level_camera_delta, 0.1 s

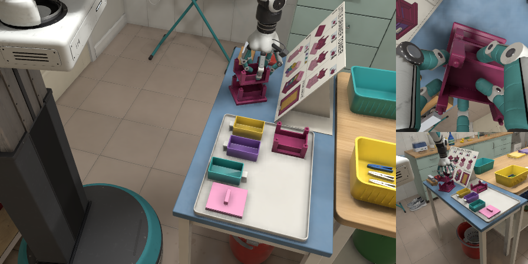R 231 718 1019, -1 100 -1, -92 0 40, 56, tips 0 -38 145, 40 -12 146, 16 23 142, -23 35 146, -36 -11 145. Base. Camera 830, 2 71 70, 100 -3 0

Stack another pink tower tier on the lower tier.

R500502499500500500485t501504499i484505495m500500500r508485495l506505498 B500500500
